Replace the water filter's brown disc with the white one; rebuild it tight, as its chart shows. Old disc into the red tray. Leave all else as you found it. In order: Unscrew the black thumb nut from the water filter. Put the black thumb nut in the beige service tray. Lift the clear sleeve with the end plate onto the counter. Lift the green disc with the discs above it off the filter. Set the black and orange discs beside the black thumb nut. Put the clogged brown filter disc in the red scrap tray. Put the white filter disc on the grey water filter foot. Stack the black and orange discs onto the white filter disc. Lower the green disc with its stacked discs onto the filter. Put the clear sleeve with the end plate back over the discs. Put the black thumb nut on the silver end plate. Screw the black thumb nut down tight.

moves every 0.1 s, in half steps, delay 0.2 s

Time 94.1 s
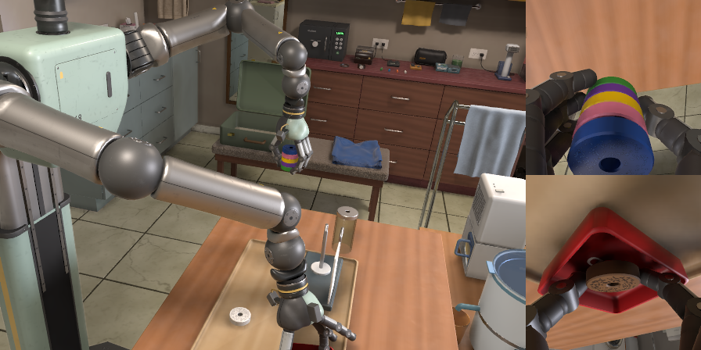C526 R533686417526591468577500564043t500469644i523593637m500529646r477604628e451584419 L526643556500600500413500549041t500528645i523477646m500470647r477479645e484550612

R494468499t500489500i500505496m500509500
R494446501t500488501i500507494m500510501r500499501
R491438505t500494501i500507494m500507501
R477454517498496498500i500505496m500503500
R463480530497490495500i500503497e489480478
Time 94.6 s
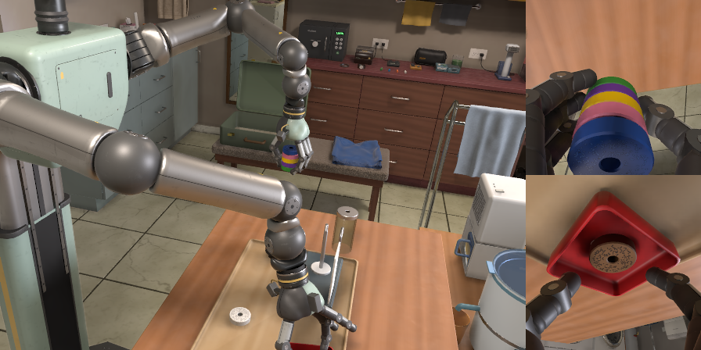C526 R532676417526591469577500564063t500459645i523599632m500539647r477603629e450578415 L526643556500600500413500549041t500528645i523477646m500470647r477479645e483550612

R446502546495486493500i500502498e486488473
R434516558493484493500e489498478
R427522565491482492500e494508489
R427520565491480491500e497508491
R425522565493480491500e498514498
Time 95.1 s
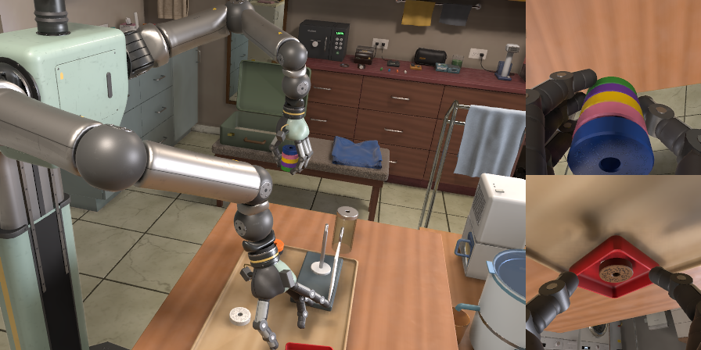C526 R518676431536587468568499573064t500459645i523602629m500540646r477603629e447575408 L526643556500600500413500549041t500528645i523477646m500470647r477479645e483550612

R427520563493482493500e506516511
R431522562493482493500e511520522
R439520553493484493500e512522524
R455512539495488495500e511516522
R470508526496492497500
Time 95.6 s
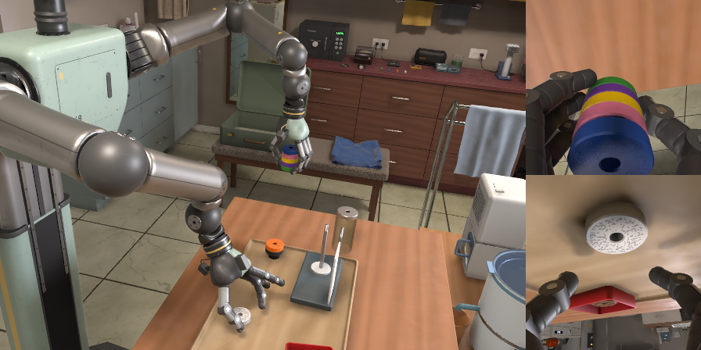C526 R501682447548582469555499584064t500459645i523602629m500540646r477603629e448578410 L526643556500600500413500549041t500528645i523477646m500470647r477479645e484550612

R484504512
hold
hold
hold
R501506496t500502500m500498500
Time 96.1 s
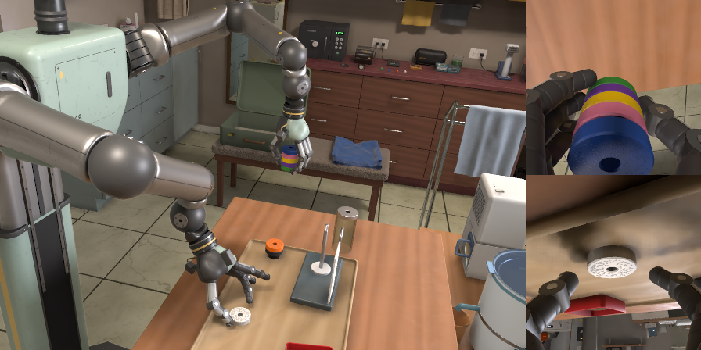C526 R496683452550581470551500586064t500459645i523602629m500540646r477603629e449581414 L526643556500600500413500549041t500528645i523477646m500470647r477479645e484550612

R503514492t500505500m500495500
R503514494
R498510498t500505500m500495500
Rt500505500m500495500
Rt500505500m500495500
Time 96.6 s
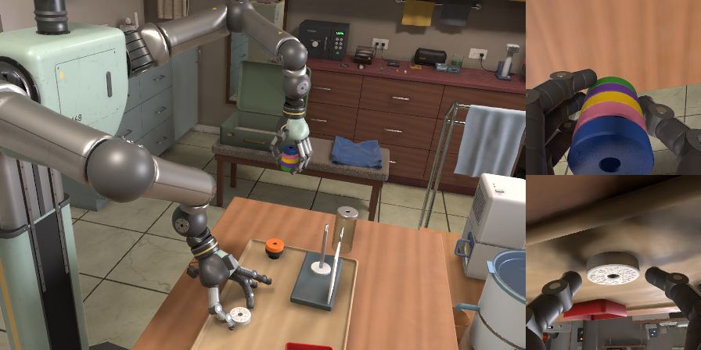C526 R497686451550581470551500586055t500463645i523602629m500535646r477603629e449583413 L526643556500600500413500549041t500528645i523477646m500470647r477479645e484550612

R498500500t500505500m500495500
Rt500505499m500495500
Rt500506499m500495500
R498498500t500505500m500495500
R498484500t500502500
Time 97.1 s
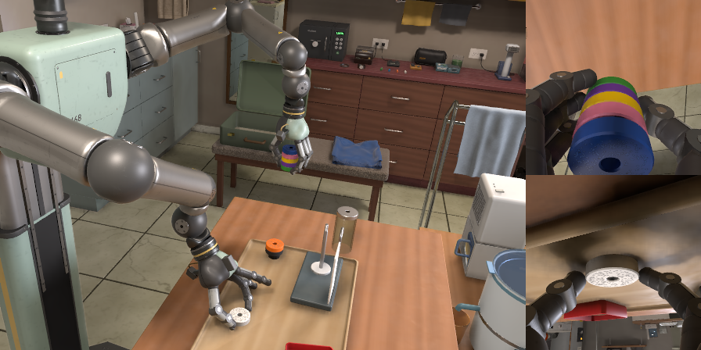C526 R497686451550581470551501586046t500466645i523602629m500529646r477603629e449583414 L526643556500600500413500549041t500528645i523477646m500470647r477479645e484550612

R498464500t500505499i500499501m500491498r500498502
R503438505500498498500t500512497i500495504m500482494r500495505
R510422512500496500500t500518495i500494505m500474491r500494505e509436508
R532422529500490500500i500494505r500493505e516420527
R551432547500484500500t500518495i500494505m500474491r500494505e512440528
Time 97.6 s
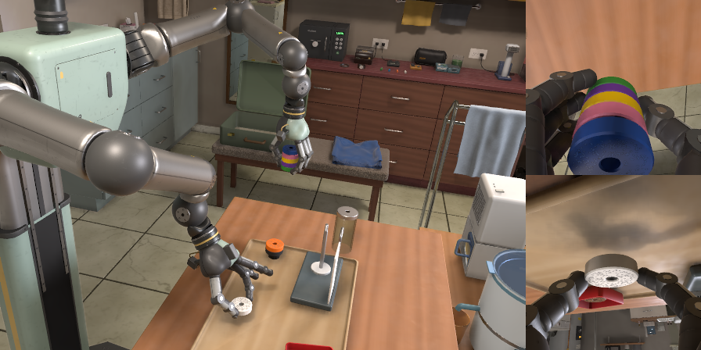C526 R498675452551581471549500587040t500469645i523599632m500527646r477599633e450574413 L526643556500600500413500549041t500528645i523477646m500470647r477479645e484550612

R562440555500480500500i500493505r500493505e510462526
R566446555500478500500i500493505r500493504e508470526
R566448555500478500500i500493504r500494504e508478526
R566446557500478500500i500493504r500493504e508492524
R564448555500478498500i500493504r500493504e508492524
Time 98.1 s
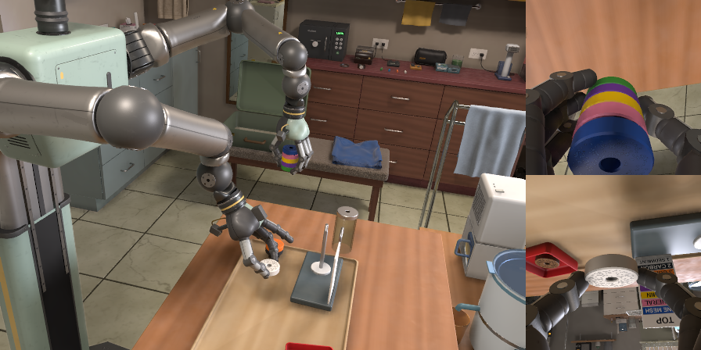C526 R514660465555581479534500594040t500469645i523590639m500527646r477589639e452564420 L526643556500600500413500549041t500528645i523477646m500470647r477479645e484550612

R566446557502478498500i500493504e509486530
R566446557502480500500i500493503r500496502e512484540
R566448555500480500500r500496502e511486544
R562450555500478498500e511488544
R555456547500480498500e511492544
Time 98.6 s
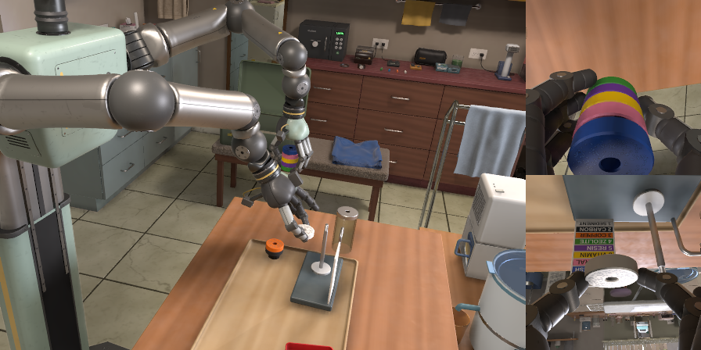C526 R533646481558581491515500599040t500469645i523579644m500527646r477581644e455559428 L526643556500600500413500549041t500528645i523477646m500470647r477479645e484550612

R541480535500486498500e508500538 Li500503499
R528506525502490498500
R514524512
R502530500
R496520497
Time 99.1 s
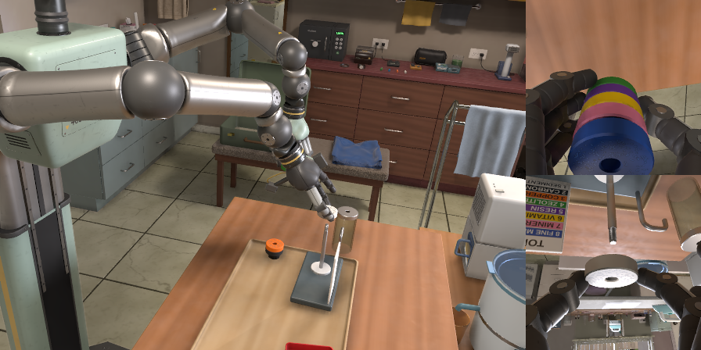C526 R546642492559581499501500600040t500469645i523578645m500527646r477579645e457558438 L526643556500600500413500549041t500528645i523477646m500470647r477479645e484550612

hold
hold
hold
R496498499
Ri500510495r500509495
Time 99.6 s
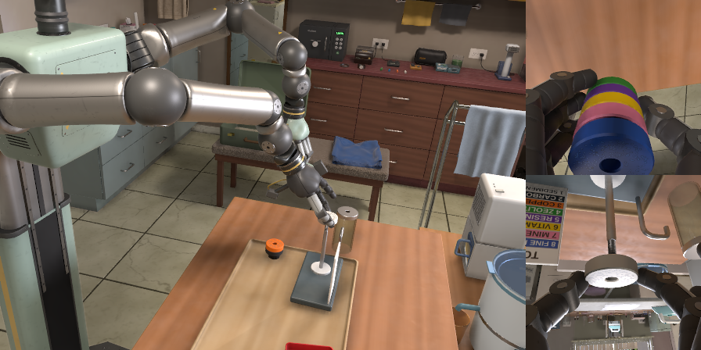C526 R546645492559581500501500600040t500469645i523578645m500527646r477579645e458561439 L526643556500600500413500549041t500528645i523477646m500470647r477479645e484550612

Rr500510494
Ri500510494r500510494
Ri500510494r500510494
Ri500509494r500509494
Ri500509493r500509493
Ri500509493r500507495
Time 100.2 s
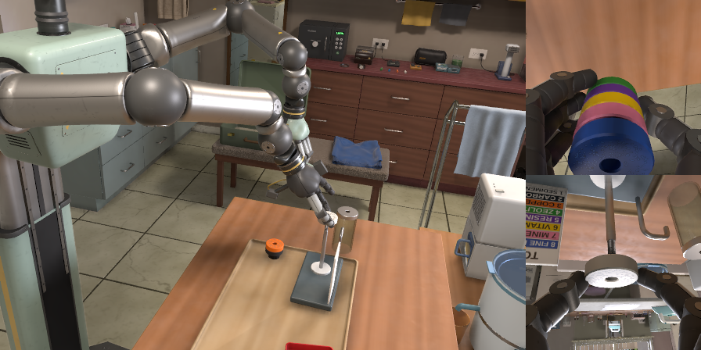C526 R546645492559581500501500600040t500469645i523590638m500527646r477591638e458561439 L526643556500600500413500549041t500528645i523477646m500470647r477479645e484550612

Rr500507494
hold
hold
R498506500498500502500
R498516500497500504500
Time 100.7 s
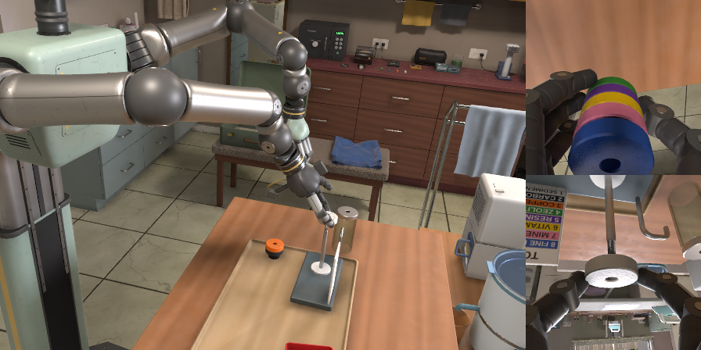C526 R546645492559581500501500600040t500469645i523602629m500527646r477602629e458561439 L526643556500600500413500549041t500528645i523477646m500470647r477479645e484550612

R498522502
R496526499
R496534497
R496540497
R496554497
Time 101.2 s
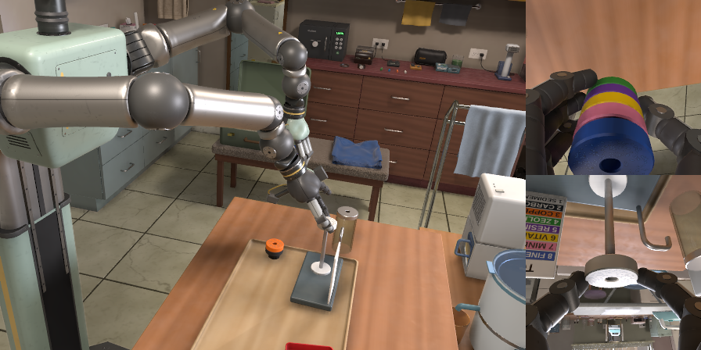C526 R546650493557582498501501600040t500469645i523602629m500527646r477603629e458564441 L526643556500600500413500549041t500528645i523477646m500470647r477479645e484550612

R498564498e505538517
R498572500
R496570499
R496568497
R498556498
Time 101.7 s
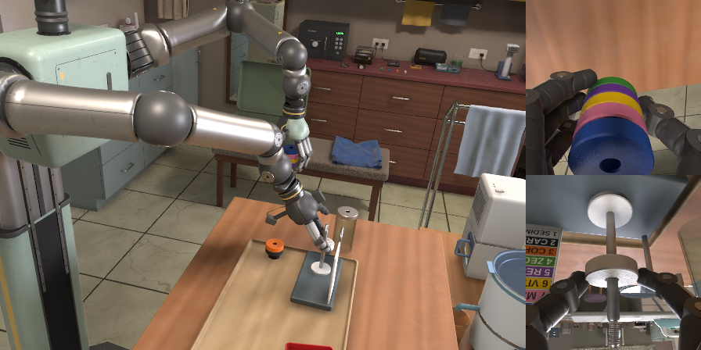C526 R547666493557582499501501600040t500469645i523602629m500527646r477603629e459573443 L526643556500600500413500549041t500528645i523477646m500470647r477479645e484550612

R496538497
R496522497
R496510499
hold
hold
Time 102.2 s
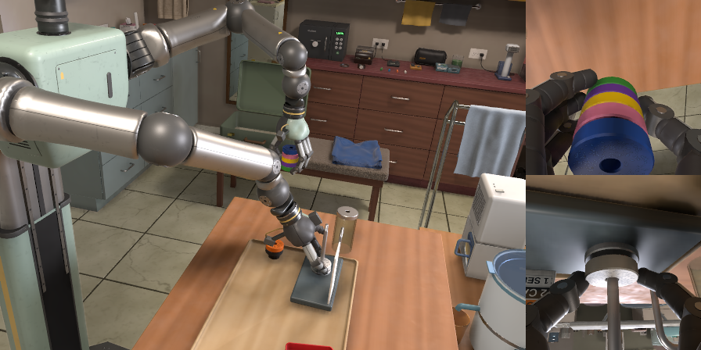C526 R546680492557582499501501600040t500469645i523602629m500527646r477603629e459583446 L526643556500600500413500549041t500528645i523477646m500470647r477479645e484550612

R496500497t500509498i500501499m500486497
R496502497t500499500i500499500m500499500
Ri500499500m500501500
Ri500501500
Rt500499500i500501500
R496498499m500501500
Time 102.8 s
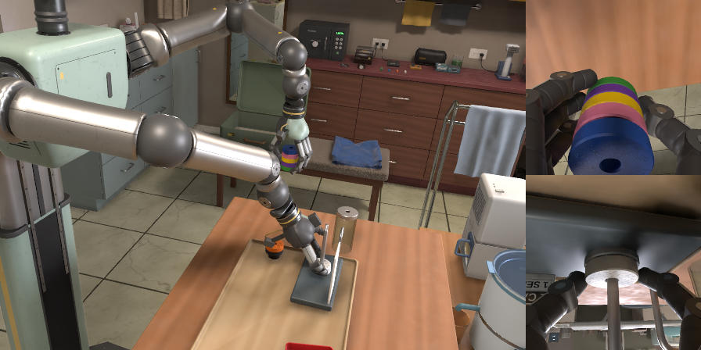C526 R546681492558582499501501600044t500468645i523602629m500529646r477603629e459583446 L526643556500600500413500549041t500528645i523477646m500470647r477479645e484550612

R484490499t500495500m500505500
R470480499t500490500m500511500
R456472499t500488500m500512500
R447468502m500510500e498472473
R457464505500496500500t500495500e499466482
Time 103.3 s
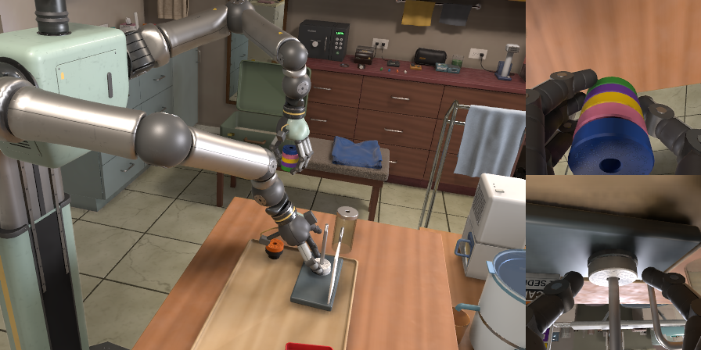C526 R542679493558582499501501600056t500462645i523603629m500536646r477603629e459581443 L526643556500600500413500549041t500528645i523477646m500470647r477479645e484550612

R470466513500494500500
R463474530500488500500
R446482546500480500500
R435484554500476498500
R433488554500476498500e500488500
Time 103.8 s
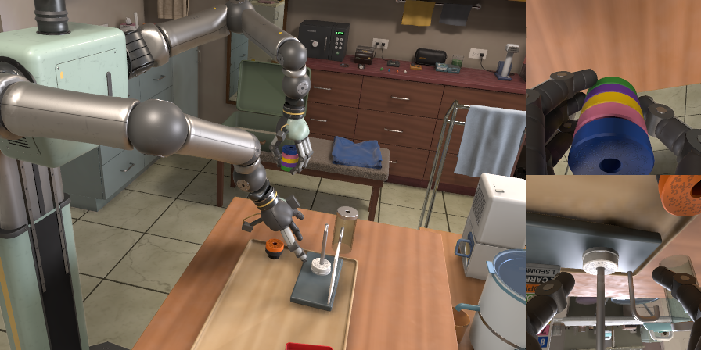C526 R531671498558582503494501600070t500455645i523602629m500543646r477603629e458574437 L526643556500600500413500549041t500528645i523477646m500470647r477479645e484550612

R444500546500480498500e501496506
R460516534502484500500e501506506
R479528519
R493530505
R496522497
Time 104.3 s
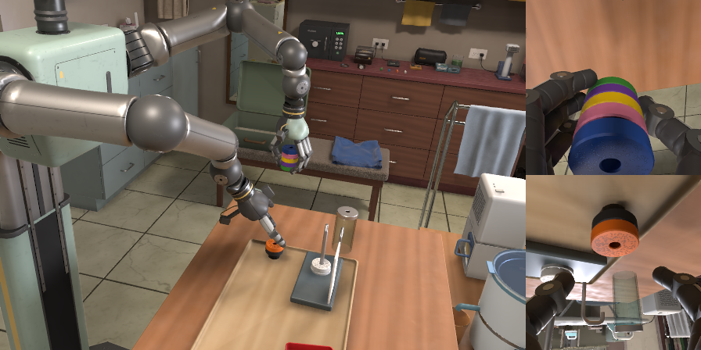C526 R517671510557581514476500597070t500455645i523602629m500543646r477603629e458572437 L526643556500600500413500549041t500528645i523477646m500470647r477479645e484549612

hold
hold
hold
R496520499t500502500m500498500
R496540501t500505500m500495500
